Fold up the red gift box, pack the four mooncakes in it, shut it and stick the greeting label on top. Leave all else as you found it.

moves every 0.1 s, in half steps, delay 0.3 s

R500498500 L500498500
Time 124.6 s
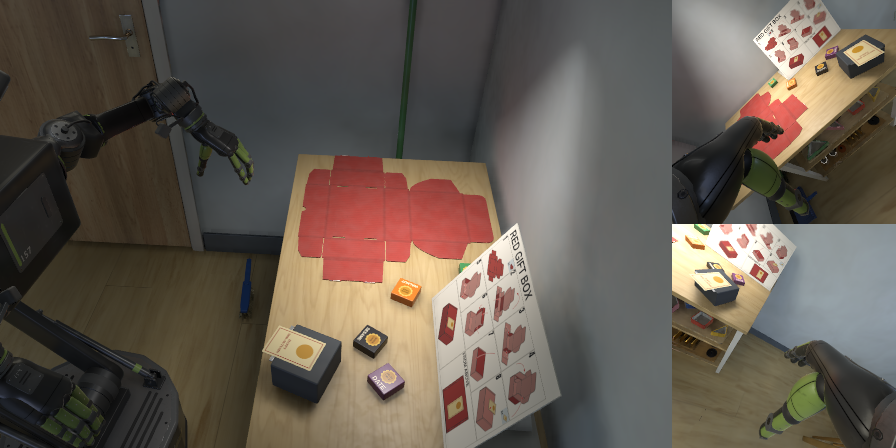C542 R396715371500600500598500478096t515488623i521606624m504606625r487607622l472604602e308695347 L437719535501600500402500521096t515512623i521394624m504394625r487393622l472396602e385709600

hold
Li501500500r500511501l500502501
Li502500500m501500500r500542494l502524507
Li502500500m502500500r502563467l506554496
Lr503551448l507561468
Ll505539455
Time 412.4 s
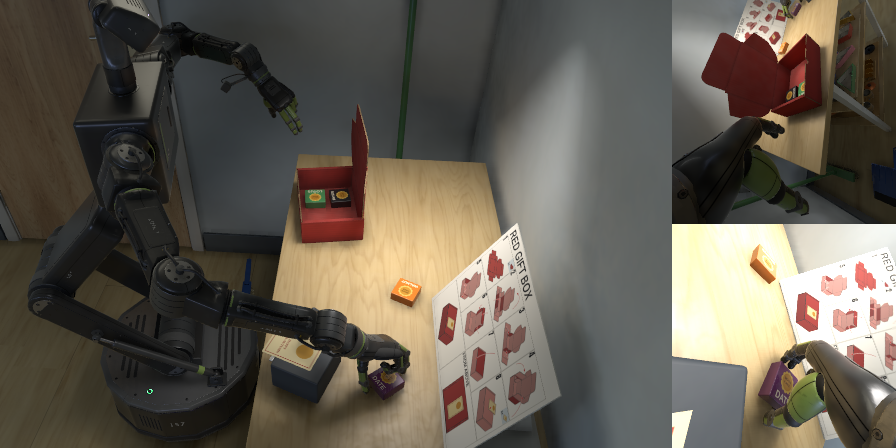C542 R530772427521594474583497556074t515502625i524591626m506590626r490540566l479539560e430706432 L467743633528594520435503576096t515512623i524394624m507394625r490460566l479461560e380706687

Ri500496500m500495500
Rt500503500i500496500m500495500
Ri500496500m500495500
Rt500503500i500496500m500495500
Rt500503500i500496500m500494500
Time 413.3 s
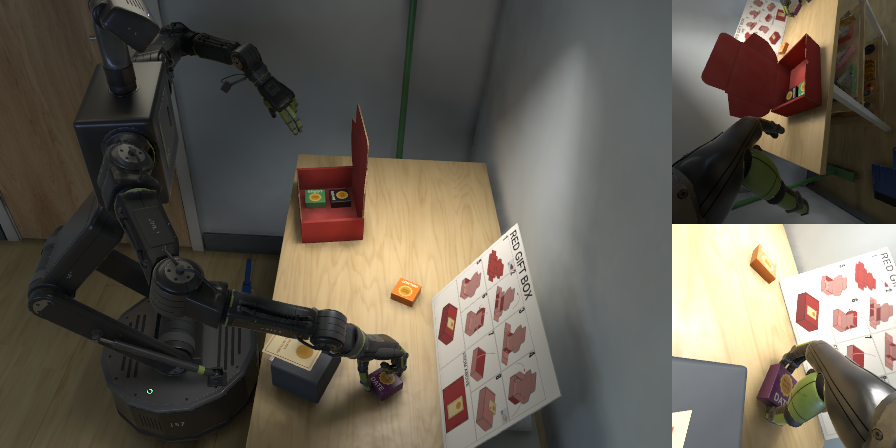C542 R530772427521594474583497556058t515507625i524582626m506579626r490540566l479539560e430706432 L467743633528594520435503576096t515512623i524394624m507394625r490460566l479461560e380706687

Rt500502500i500499500m500498500
Rt500510499i499497499m500495499r500500498l500501498
Rt501518499i499494499m500492499r500500497l500500497
Rt501518499i499492499m500492499l501500497
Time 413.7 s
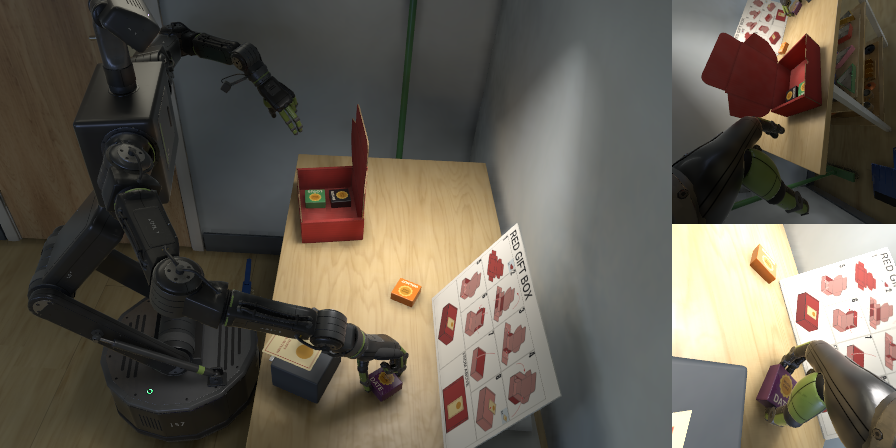C542 R530772427521594474583497556057t515506625i524576626m506579625r490540566l479539560e430706432 L467743633528594520435503576096t515512623i524394624m507394625r490460566l479461560e380706687

Rt501518498i499489498m500490498r500500497l501500497
Rm500490498r500500497
Rl500500498
Rt501519499r500500497l500500498
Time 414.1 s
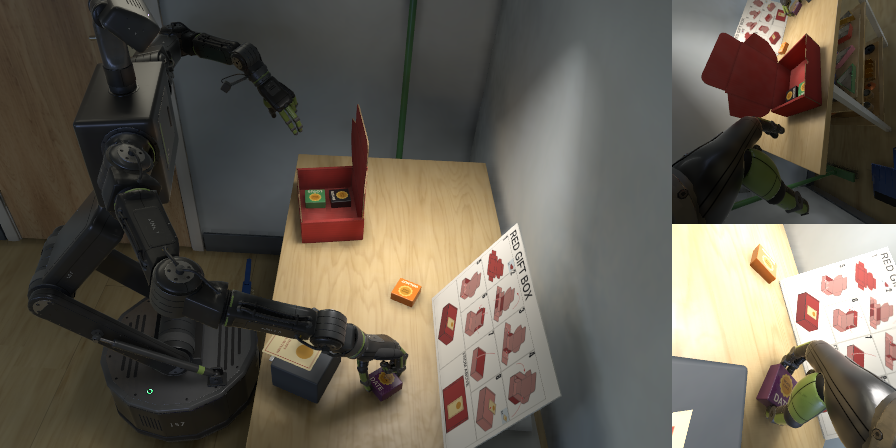C542 R530772427521594474583497556053t515508625i524577626m506577625r491540563l479539557e430706432 L467743633528594520435503576096t515512623i524394624m507394625r490460566l479461560e380706687

hold
Ri499491499r499501497l500501498
hold
R500496500
Rr500501499l500501499
R498494501
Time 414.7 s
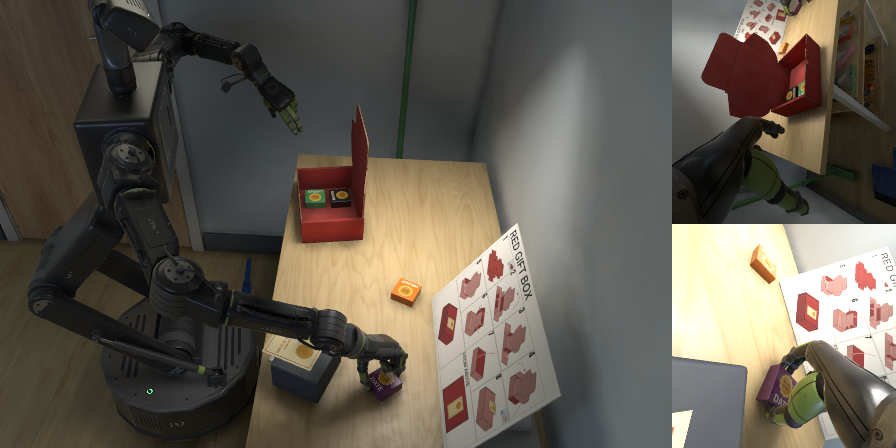C542 R530772427521594474583497556053t515508625i524576625m506576625r490540558l479540553e430706432 L467743633528594520435503576096t515512623i524394624m507394625r490460566l479461560e380706687

R498484501
R498470499t500519498r500501499l500501499
R500450500
R499430502
R498416501
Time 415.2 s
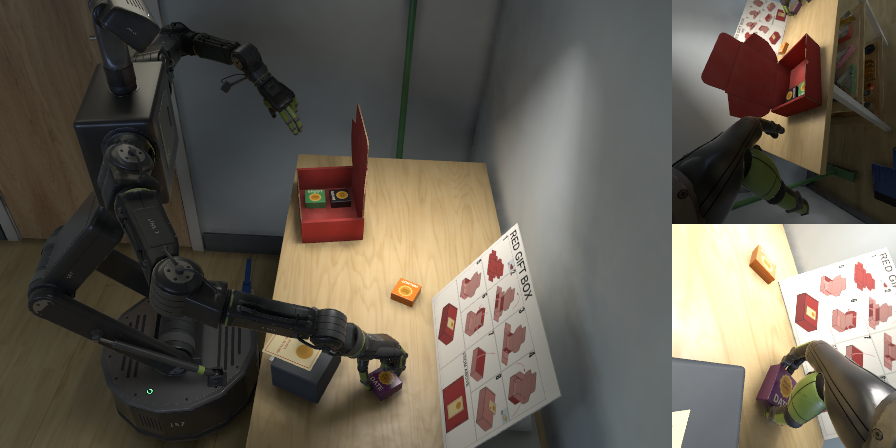C542 R530770427521594474583497556053t515508625i524576626m506576625r490541557l478541552e430705431 L467743633528594520435503576096t515512623i524394624m507394625r490460566l479461560e380706687

R498412501
R498426499e495474495
R500448500
R500472500
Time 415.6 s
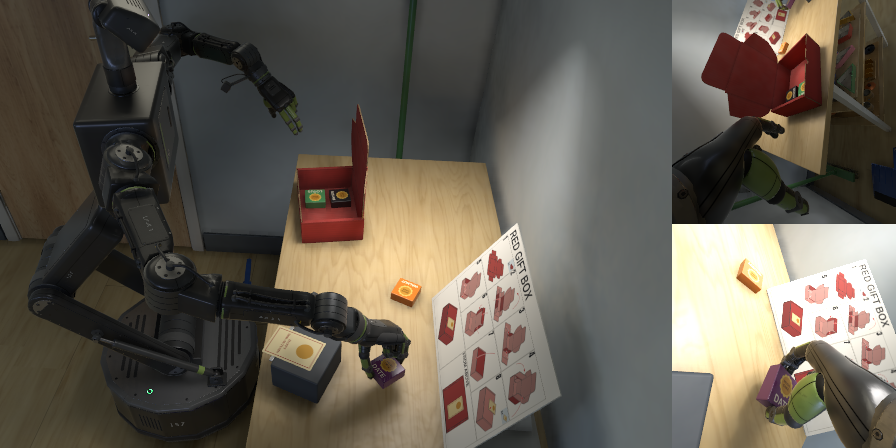C542 R530757427522594474583497556053t515508624i524576626m506576625r490542556l478542551e428701430 L467743633528594520435503576096t515512623i524394624m507394625r490460566l479461560e380706687

hold
hold
R498496501
R498496501
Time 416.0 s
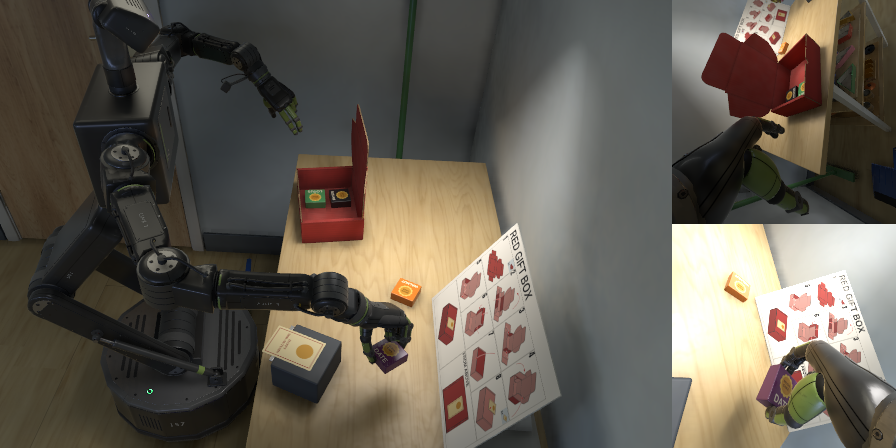C542 R530746427521594474583497556053t515508624i524576626m506576625r490542556l478542551e427697429 L467743633528594520435503576096t515512623i524394624m507394625r490460566l479461560e380706687

hold
R490496522498496499500
R479496554498488499500
R467498582500480500500
R459498601501474498500
R457498610500472500500
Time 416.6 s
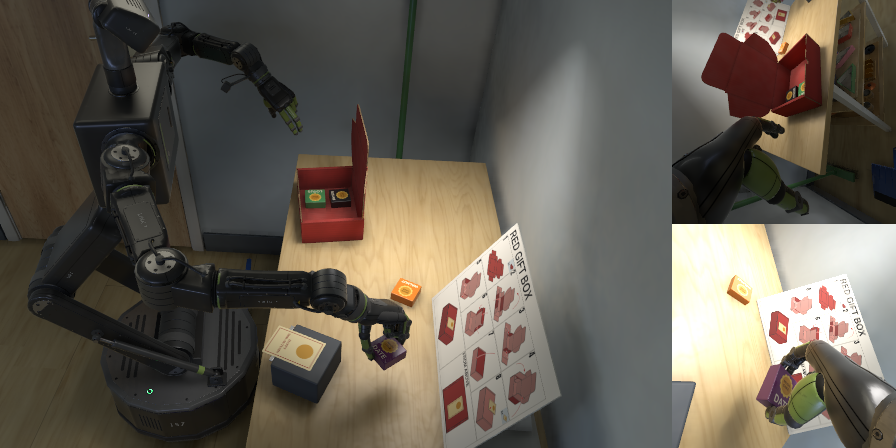C542 R529746431522594474582497558053t515508624i524576626m506576625r490542556l478542551e427697429 L467743633528594520435503576096t515512623i524394624m507394625r490460566l479461560e380706687

R456498612502472501500
R456498612502470501500
R454498612500470500500
R456498612502472501500e510496503
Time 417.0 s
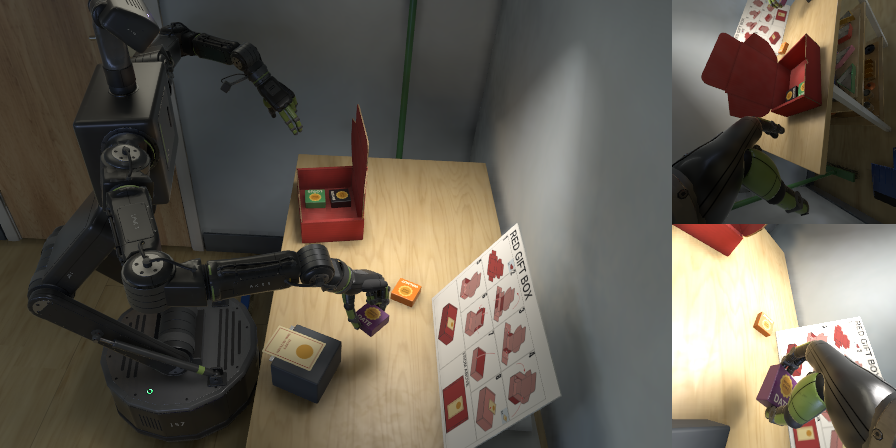C542 R520746456528594479567497574053t515508624i524576626m506576625r490542556l478542551e421697426 L467743633528594520435503576096t515512623i524394624m507394625r490460566l479461560e380706687

R460498611502472501500
R466498613500472500500
R476500616500472500500
R486502617502472501500
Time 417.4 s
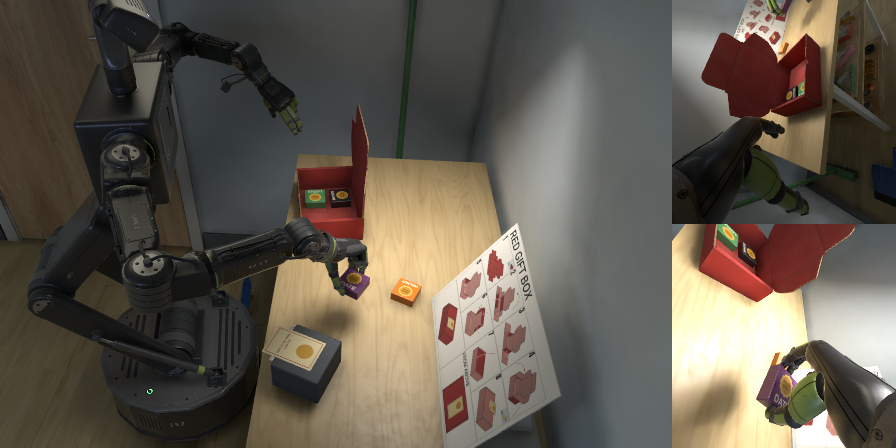C542 R512746478531594485552496585053t515508624i524576626m506576625r490542556l478542551e422696427 L467743633528594520435503576096t515512623i524394624m507394625r490460566l479461560e380706687

R490502618502472501500
R492502618502472501500e568508546
R494502619500472500500
R496500617500472500500
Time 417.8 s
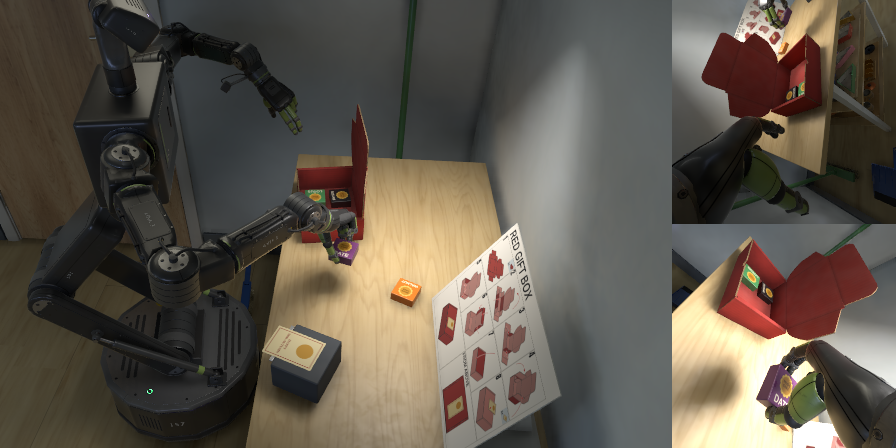C542 R508747504534594492532497595053t515508624i524576626m506576625r490542556l478542551e431699431 L467743633528594520435503576096t515512623i524394624m507394625r490460566l479461560e380706687

R494502617502472501500
R492502616502472501500
R493502614501472498500e559510579
R496512596501476498500e548510574
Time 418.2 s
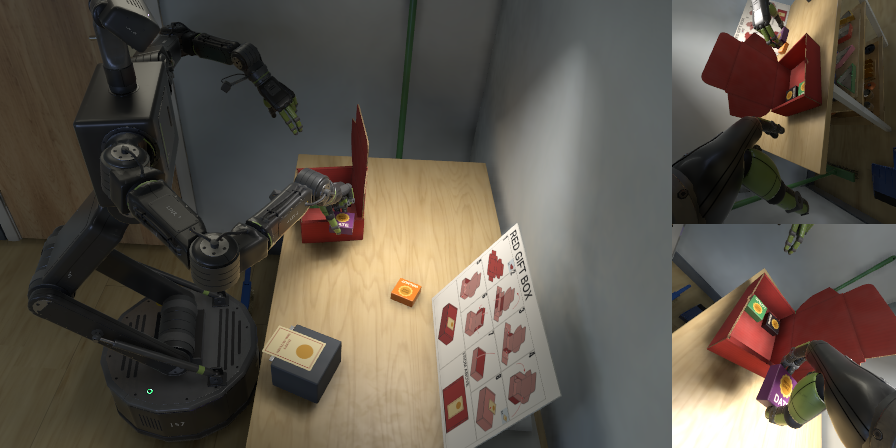C542 R508748530534594499511497599053t515508624i524576626m506576625r490542556l478542551e447701443 L467743633528594520435503576096t515512623i524394624m507394625r490460566l479461560e380706687

R500526573502482501500e533514559
R507546543502490501500
R512558518
R510562501
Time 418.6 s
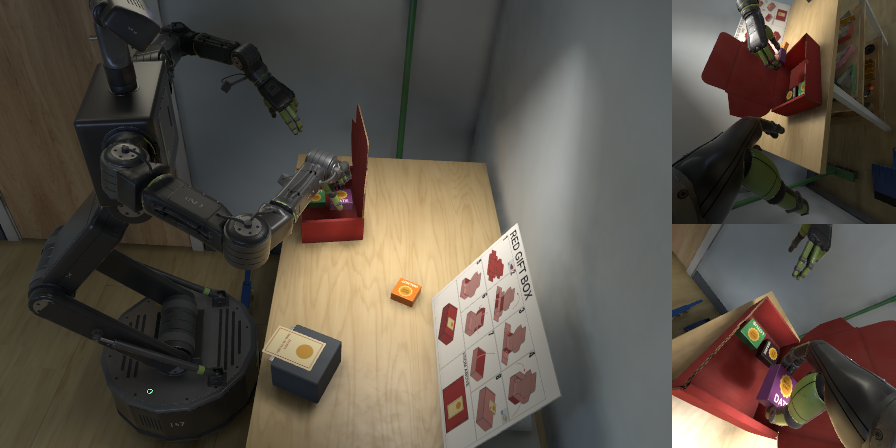C542 R507750554534594505492497600053t515508624i524576626m506576625r490542556l478542551e459704460 L467743633528594520435503576096t515512623i524394624m507394625r490460566l479461560e380705688

R507554498
R502542499
R501532498
R499522498t501519499i500491499m499490497r500501500
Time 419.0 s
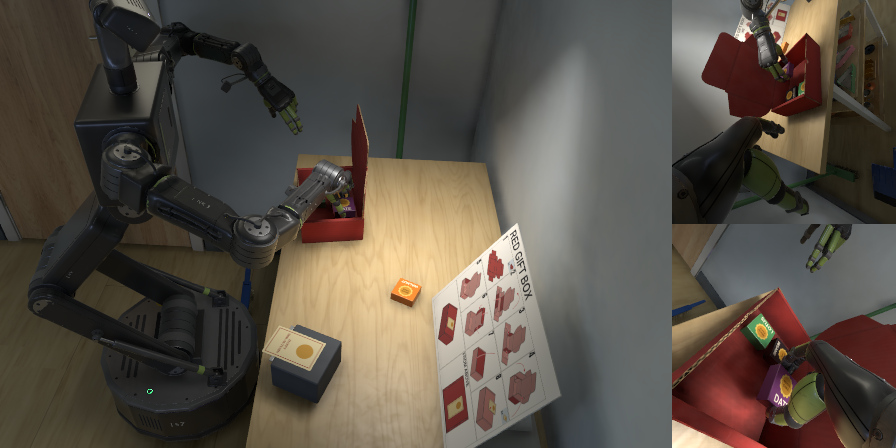C542 R510764558533594507489497599053t515508624i524576626m506576625r490542556l478542551e462712467 L467743633528594520435503576096t515512623i524394624m507394625r490460566l479461560e380706688

R499516498
R499508498
hold
hold
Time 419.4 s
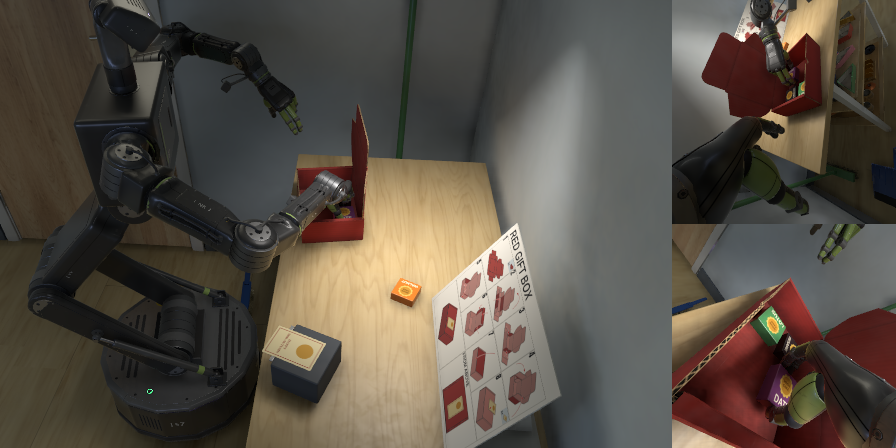C542 R510770558534594507489497599053t515508625i524575626m506576625r490543556l478542551e461715468 L467743633528594520435503576096t515512623i524394624m507394625r490460566l479461560e380706688

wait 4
R497498495
hold
hold
hold
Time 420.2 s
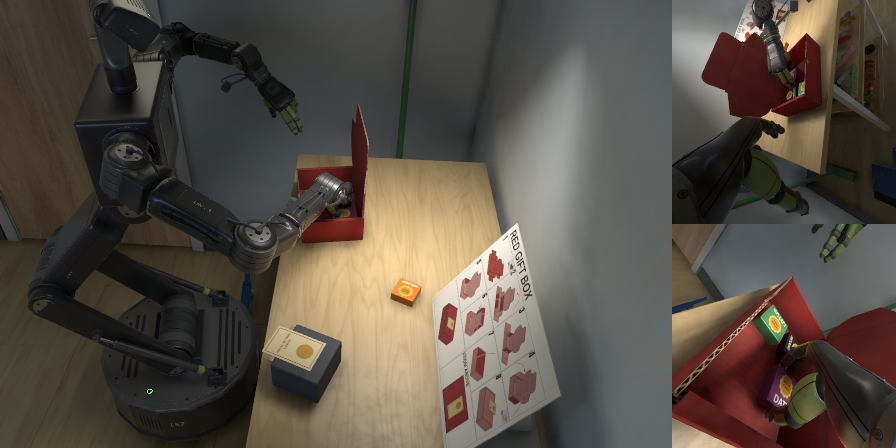C542 R510771557534594507489497599053t515508625i524575626m506576625r490543556l478542551e461715468 L467743633528594520435503576096t515512623i524394624m507394625r490460566l479461560e380706688

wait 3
R498496499t501513499i499494499m500494498
R498494499t500503500i500499500m500498500
R499490498t500498500i500502500m500502500
R501482498t500497500i500504500m500504500
R501456498t500494500i500509500m500509500r500500501l500500501
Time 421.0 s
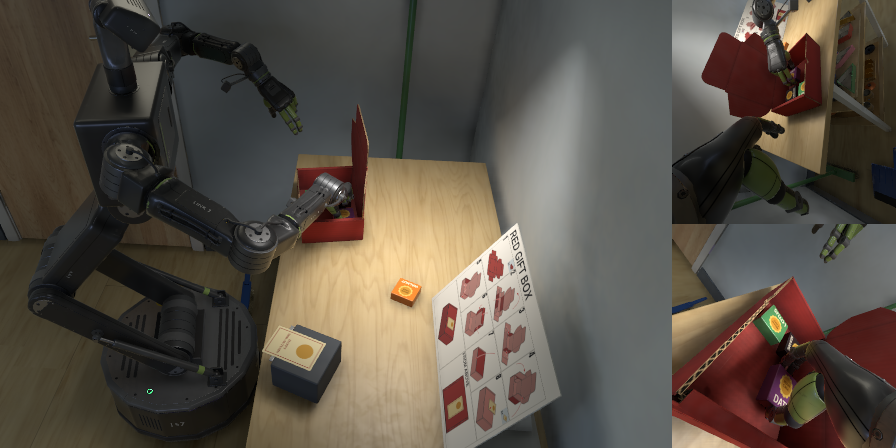C542 R510771557533594507489497599053t515507625i524575626m506576625r490543556l478542551e461715468 L467743633528594520435503576096t515512623i524394624m507394625r490460566l479461560e380706688

R499426498t500486500i500519500m500518500r500499502l501498503e507460491
R496406491t500492500i500516500r500498506l500499503e504452485
R496404478500502500500t500499500i500509499m500509500r500499504l501498505e498454477
R490428445500508500500t500504500l500499503e482462453
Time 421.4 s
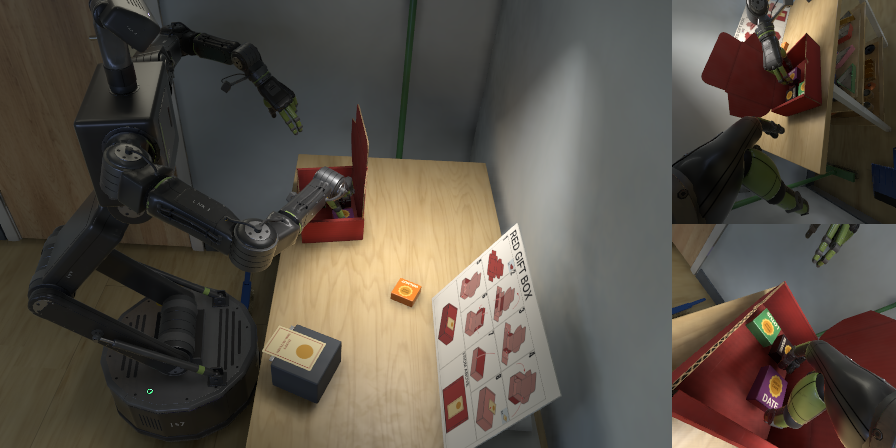C542 R510762557534594507489496599072t515499625i524586626m506586625r490542557l478541552e462710466 L467743633528594520435503576096t515512623i524394624m507394625r490460566l479461560e380705688

R486456415500514500500r500500502
R481482389500518500500l500500502
R478496378500522500500r500500502
R479500374500522500500r500500502
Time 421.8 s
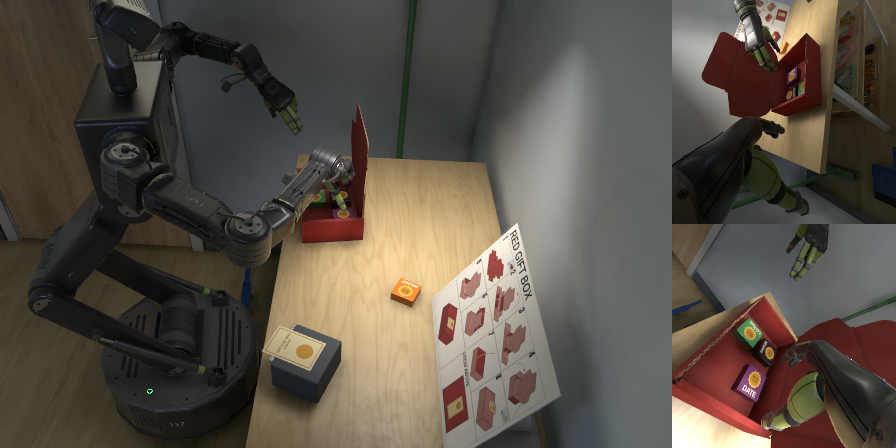C542 R508746547534594505495496600082t515498625i524595625m506595625r490541562l478539556e457702456 L467743633528594520435503576096t515512623i524394624m507394625r490460566l479461560e380705688

R483500377498522501500l500500502
R500502390498522501500r500500502e434486446
R524502407500520500500e455488467
R566500433500520500500r500499501e497496497
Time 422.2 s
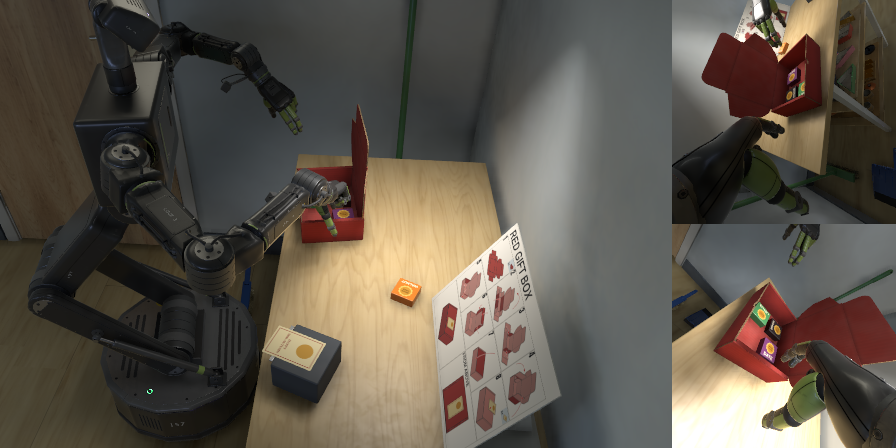C542 R504746523535594500510496599082t515498625i524595625m506595625r490541564l478539558e445701441 L467743633528594520435503576096t515512623i524394624m507394625r490460566l479461560e380705688

R600500455499522502500l501500500e535502524
R616504470499522502500
R618510471498522499500
R614518463498522499500
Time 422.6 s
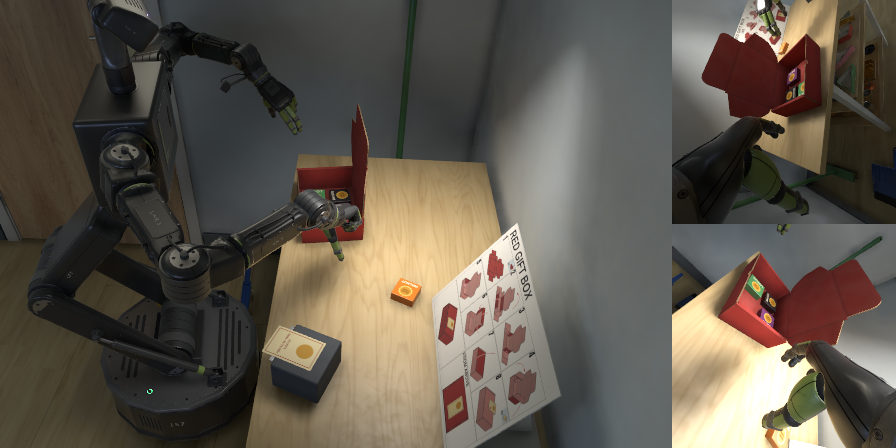C542 R513746504534594495525496597082t515498625i524595625m506595625r490541566l478539560e436699434 L467743633528594520435503576096t515512623i524394624m507394625r490460566l479461560e380706688

R603526458501520498500
R577526463501516498500
R551520473499512498500
R527510487
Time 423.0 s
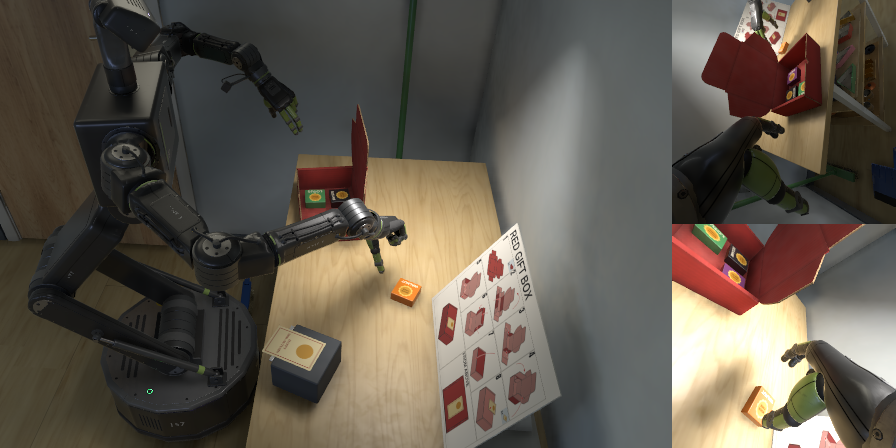C542 R539749496532594489541497591082t515498625i524595625m506595625r490540566l479539559e448702444 L467743633528594520435503576096t515512623i524394624m507394625r490460566l479461560e380706687

hold
R498498499
hold
hold
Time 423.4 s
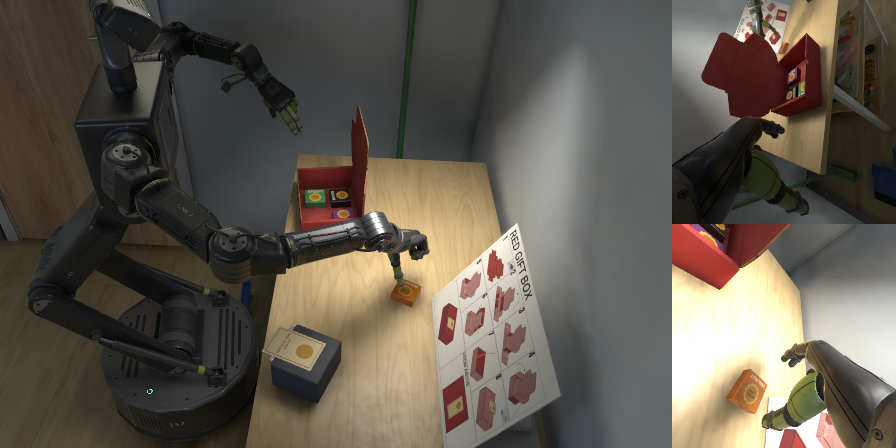C542 R549753491532594487547496588082t515498625i524595625m506595625r490540566l479539559e454705452 L467743633528594520435503576096t515512623i524394624m507394625r490460566l479461560e380705688

R498502499
R497520497
R494540492e498512499
R492554492
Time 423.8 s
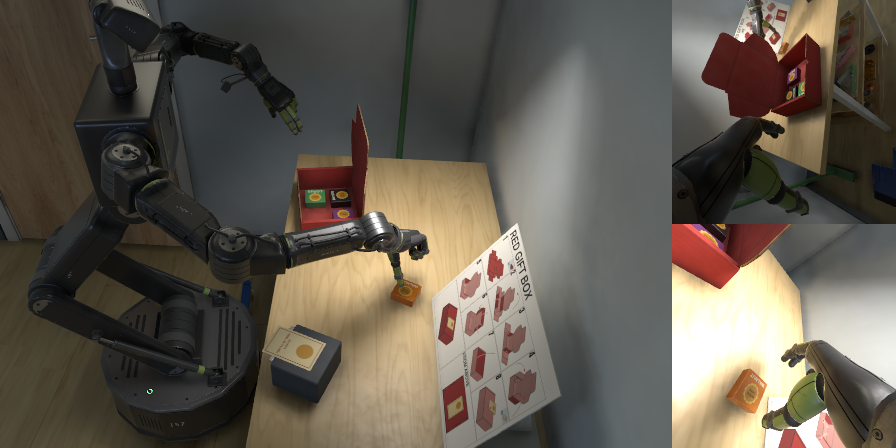C542 R549753491532594487547496588082t515498625i524595625m506595625r490540566l479539559e454705452 L467743633528594520435503576096t515512623i524394624m507394625r490460566l479461560e380705688

R494554492
R495550496
R498540499
R498528499
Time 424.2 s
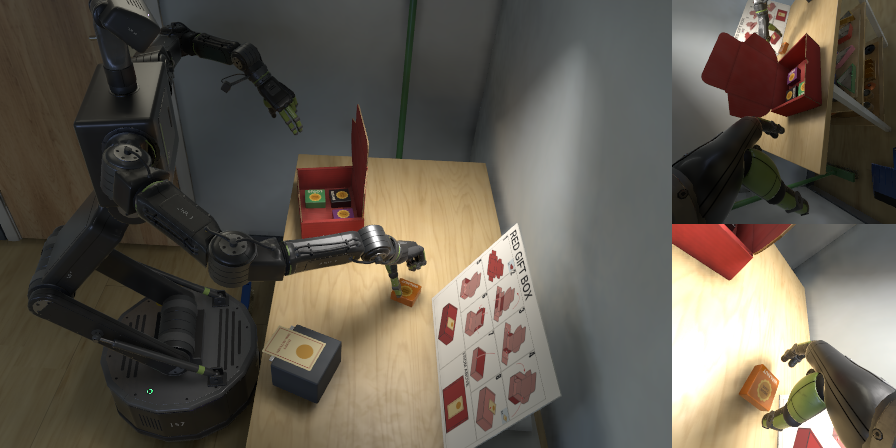C542 R548764489532594487547496588082t515498625i524595625m506595625r490540566l479539559e453709452 L467743633528594520435503576096t515512623i524394624m507394625r490460566l479461560e380706688

R498516499
R498506499
hold
hold
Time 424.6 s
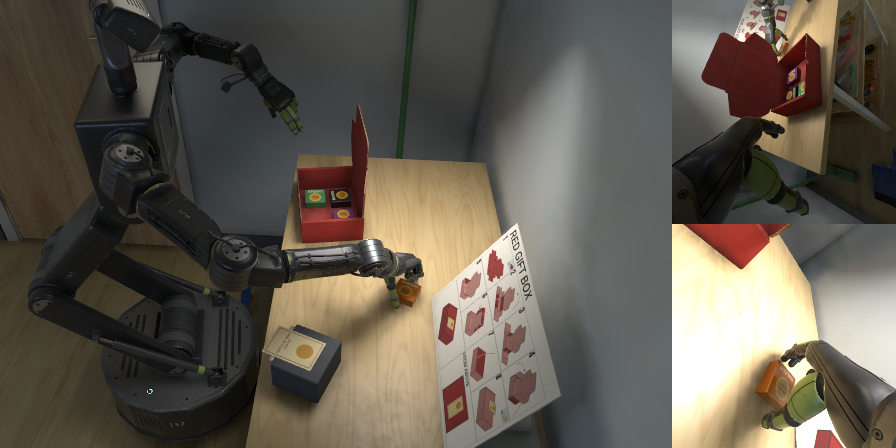C542 R548771489532594487547496588082t515498625i524595625m506595625r490540566l479539559e453712453 L467743633528594520435503576096t515512623i524394624m507394625r490460566l479461560e380706688

hold
Rt500503500i500494500m501495500
hold
Rt500503500i500494500m500495500
Rt500503500i500494500m500495500
Ri500494500m500495500
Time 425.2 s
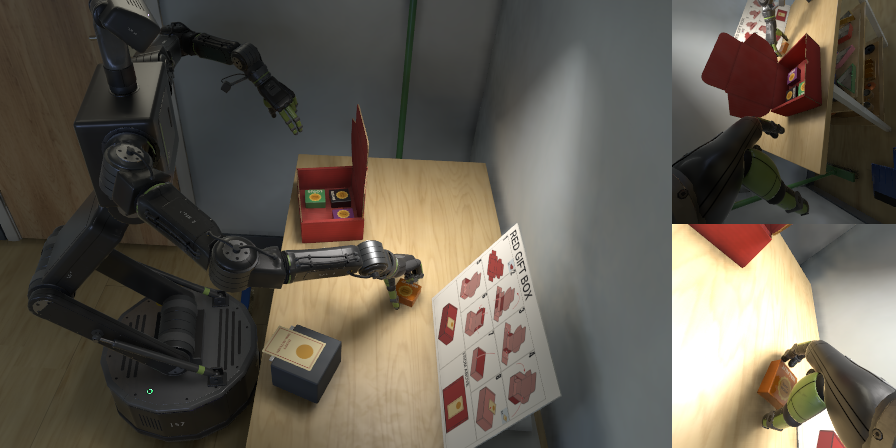C542 R548772489532594487547496588080t515499625i524594625m506594625r490540566l479539559e453713453 L467743633528594520435503576096t515512623i524394624m507394625r490460566l479461560e380706688

Rt500503500i500494500m500495500
Rt500503500i500494500m500495500
Ri500495500m500495500
Rt500503500i500495500m500495500
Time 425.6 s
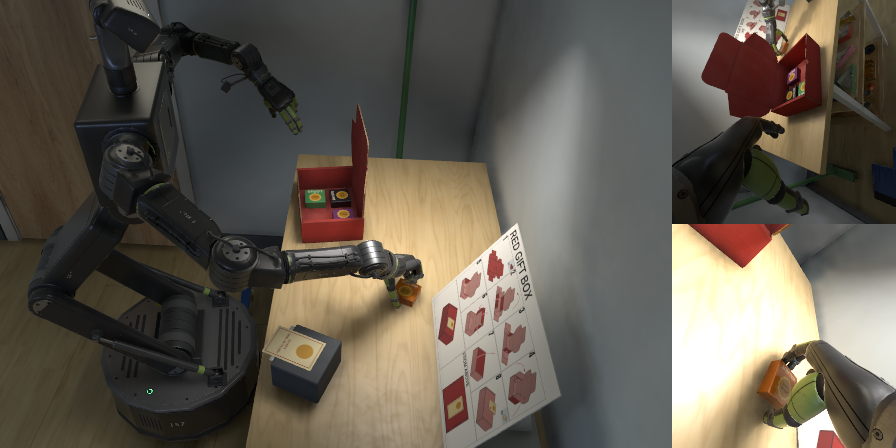C542 R548772489532594487547496588067t515503625i524585625m506586625r490540566l479539559e453713453 L467743633528594520435503576096t515512623i524394624m507394625r490460566l479461560e380706688

Ri500495500m500495500
Rt500503500i500495500m500495500
Rt500503500i499500500m500495500
Rt500499500m500498500
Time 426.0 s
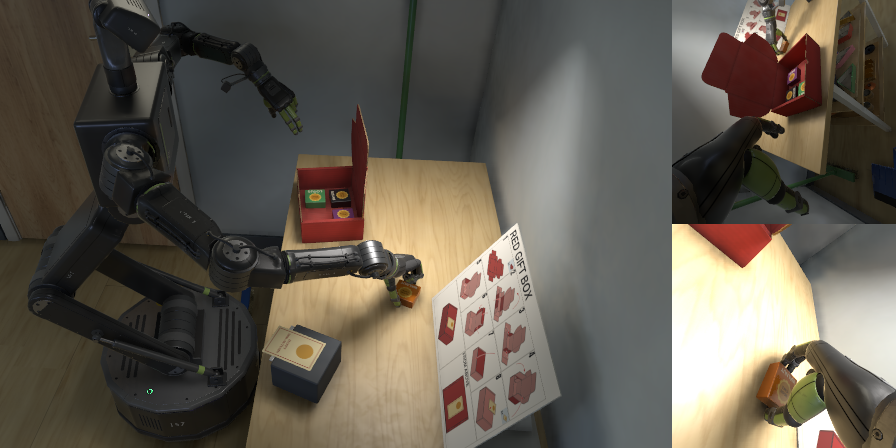C542 R548772489532594487547496588059t515506625i524579625m506581625r490540566l479539559e453713453 L467743633528594520435503576096t515512623i524394624m507394625r490460566l479461560e380706688

Rt500505500i499497500m500497499
Rt500513499i500493499m500494498r500500497l500500497
Rt500519499i500491499m500492498
Rr500500497
R498496499t501519499i499490499m499490498r500500497l501500498
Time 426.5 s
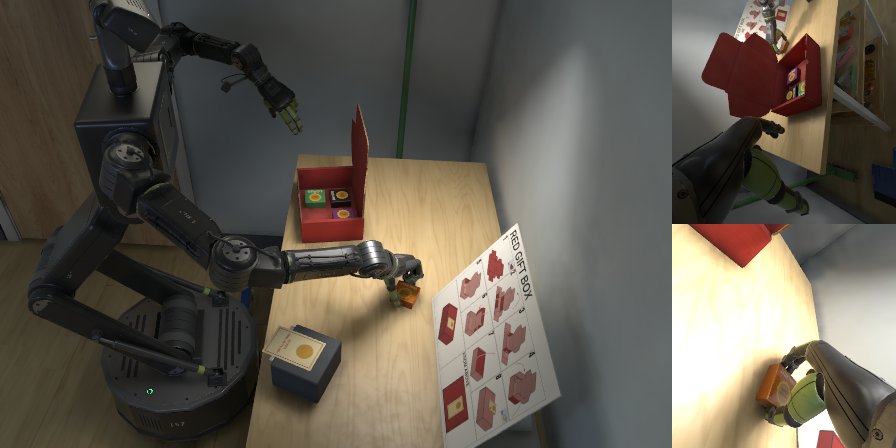C542 R548772489532594487547496588055t515506625i523577625m506577625r490540566l479539559e453713453 L467743633528594520435503576096t515512623i524394624m507394625r490460566l479461560e380706688

Rl501501498
Rt501518498r500500497l501501498
Rt501519498r500500497l500500498
hold
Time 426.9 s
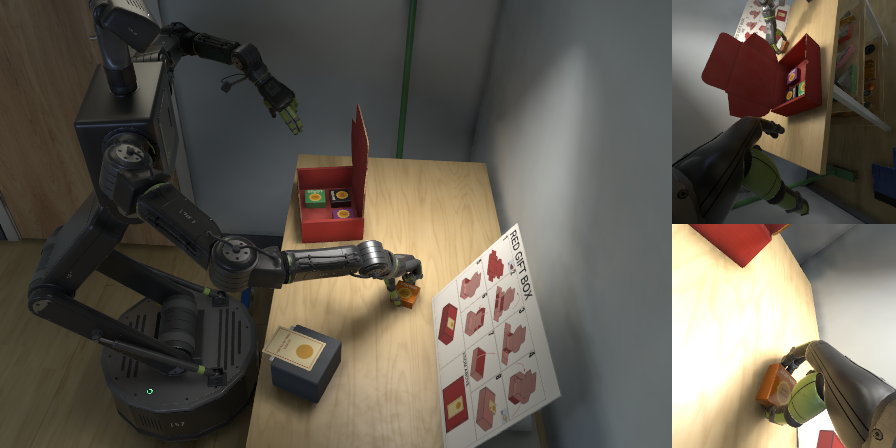C542 R548772489532594487547496588053t515508625i524575626m506576625r491540561l479540555e453713453 L467743633528594520435503576096t515512623i524394624m507394625r490460566l479461560e380706688

R498496499r499501498l500500498
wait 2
Rr500501499l500501499
R498494499
R498484499
R498470499r500501499l500501499
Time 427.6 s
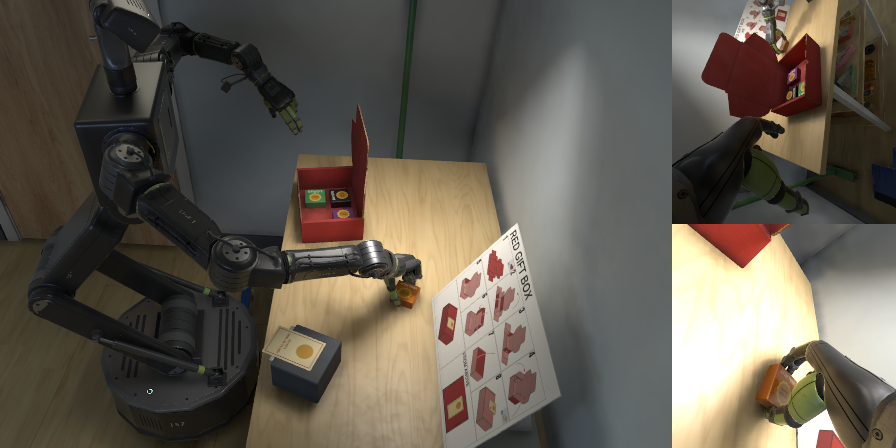C542 R548771489532594487547496588053t515508625i524575626m506576625r490541558l479540552e453713453 L467743633528594520435503576096t515512623i524394624m507394625r490460566l479461560e380706688

R500450500
R500432500
R498418499e501456488
R498414499e501454490
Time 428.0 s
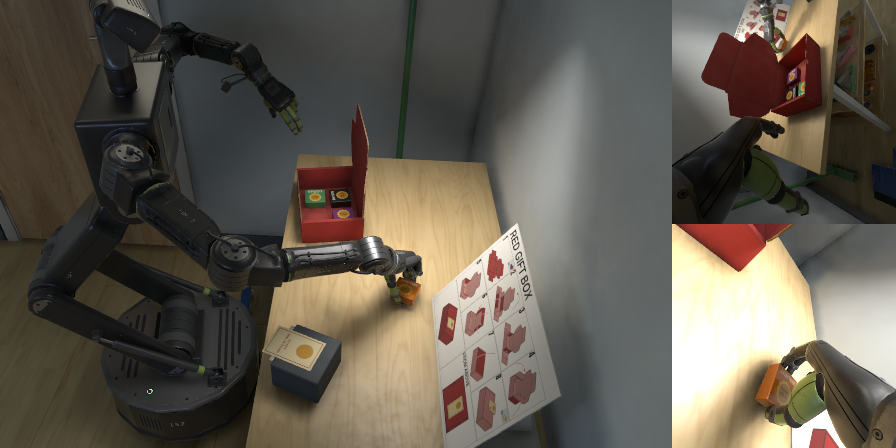C542 R548767489532594487547496588053t515508625i524575626m506576625r490542556l478542551e453711452 L467743633528594520435503576096t515512623i524394624m507394625r490460566l479461560e380706688

R498426499e505472497
R498448499e501482498
R498474499
R500490500
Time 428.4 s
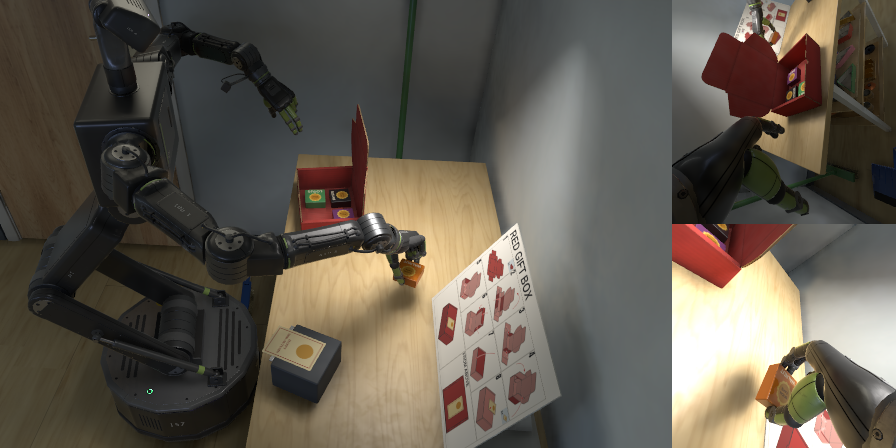C542 R548750489532594487547496588053t515508625i524575626m506576625r490542556l478542551e452703450 L467743633528594520435503576096t515512623i524394624m507394625r490460566l479461560e380705688

hold
hold
hold
hold
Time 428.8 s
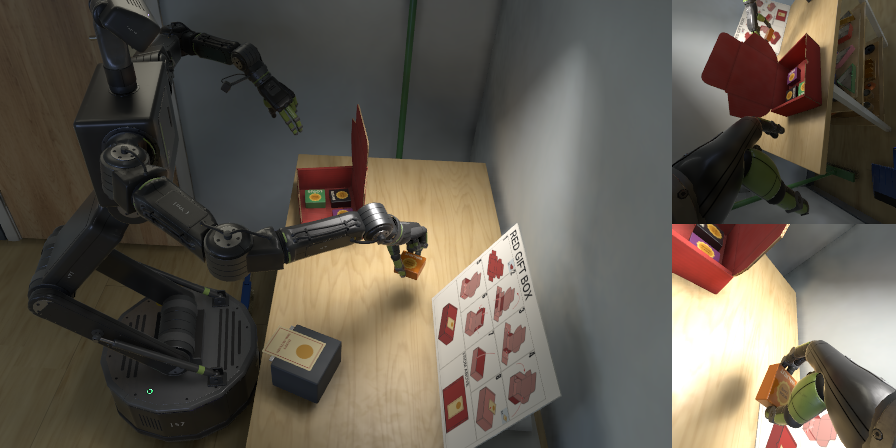C542 R548746489532594487547496588053t515508625i524575626m506576625r490542556l478542551e453701450 L467743633528594520435503576096t515512623i524394624m507394625r490460566l479461560e380705688

hold
R498498501
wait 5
R466496517500494500500
R434496536500488500500
R410498546500482500500
R400498553500478500500
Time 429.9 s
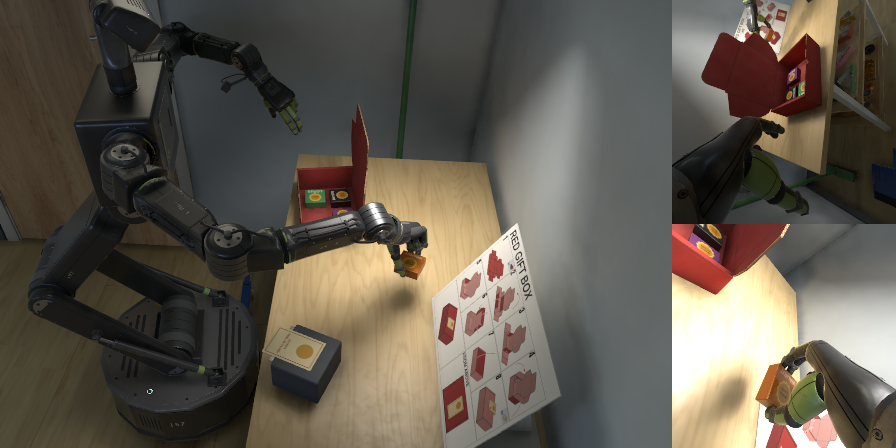C542 R547746490532594487547496588053t515508625i524575626m506576625r490542556l478542551e453701450 L467743633528594520435503576096t515512623i524394624m507394625r490460566l479461560e380705688

R395498558500478500500
R396498558500478500500e468492472
R396500558499478502500e475488478
R400498561501478502500
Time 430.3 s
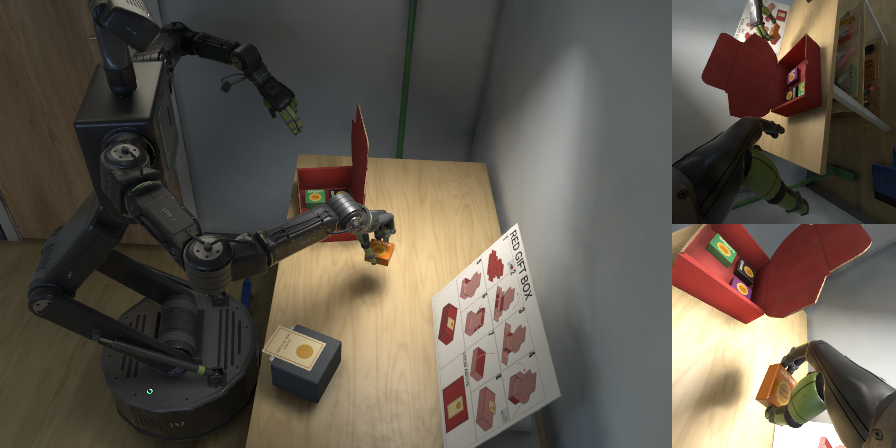C542 R525746503534594492532497595053t515508625i524575626m506576625r490542556l478542551e443700440 L467743633528594520435503576096t515512623i524394624m507394625r490460566l479461560e380705688

R414500571502476501500
R433502585502476501500
R451504601499478502500
R467504609499478502500
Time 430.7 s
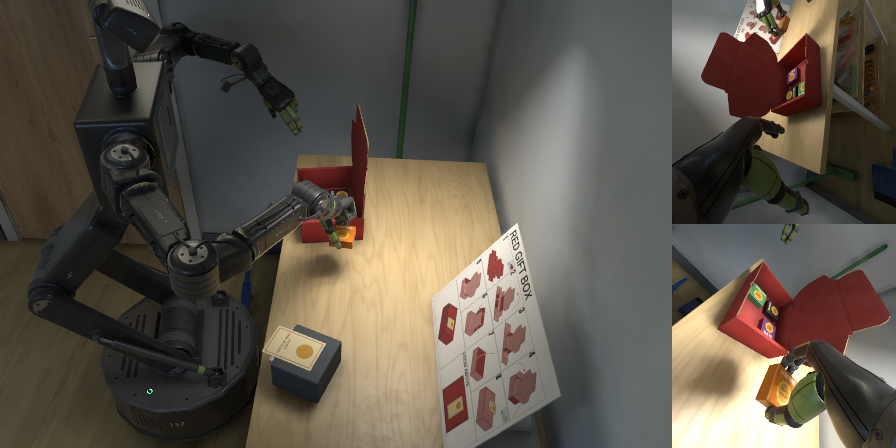C542 R506746515535594497518497598053t515508625i524575626m506576625r490542556l478542551e439699436 L467743633528594520435503576096t515512623i524394624m507394625r490460566l479461560e380706687

R474504613502478501500
R476508609502478501500e559512571
R478520587500482500500e545512560
R485534560501488498500e529518545
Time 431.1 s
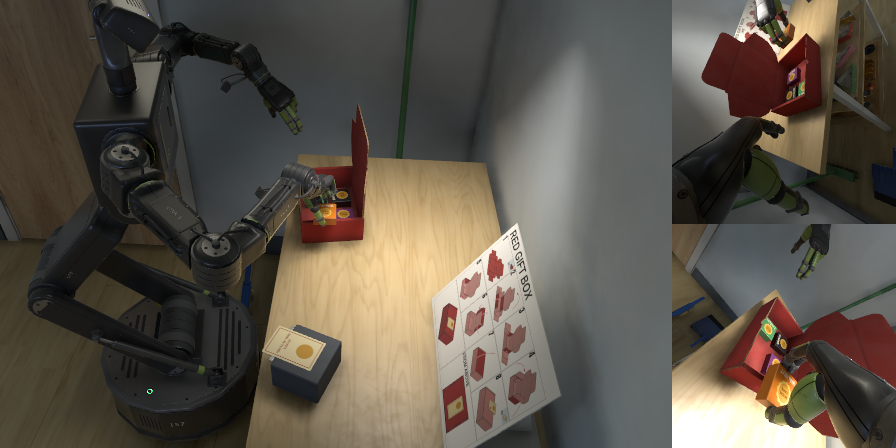C542 R496748541534594504499497600053t515508625i524575626m506576625r490542556l478542551e451703448 L467743633528594520435503576096t515512623i524394624m507394625r490460566l479461560e380706687

R489552530e511530526
R495564509e500530508
R498560499e496528505
R499548498
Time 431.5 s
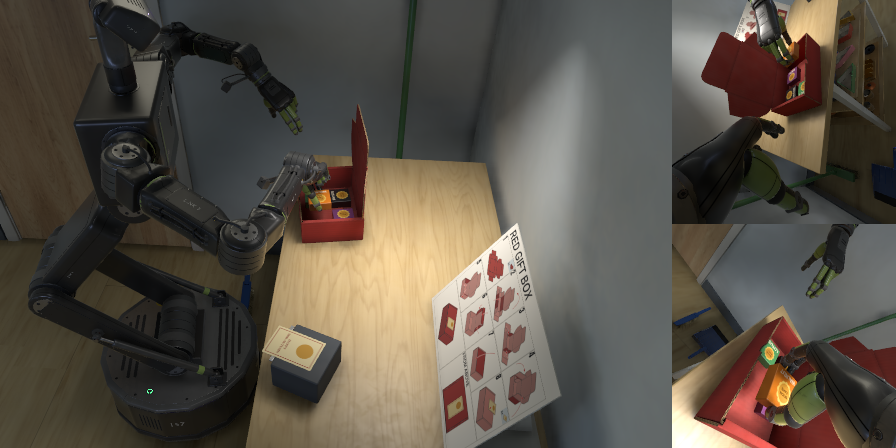C542 R493756555534594506489497599053t515508625i524575626m506576625r490542556l478542551e458707458 L467743633528594520435503576096t515512623i524394624m507394625r490460566l479461560e380705688

R499538498
R499528498
R499520498
R498512499
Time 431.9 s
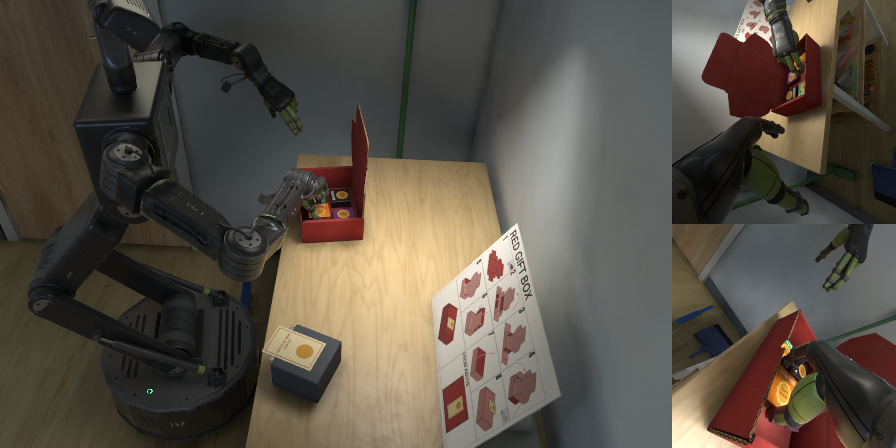C542 R493767556534594507489497599053t515508625i524575626m506576625r490542556l478542551e457711459 L467743633528594520435503576096t515512623i524394624m507394625r490460566l479461560e380706687

hold
Ri498490498m501491498r499501500
R499498498
hold
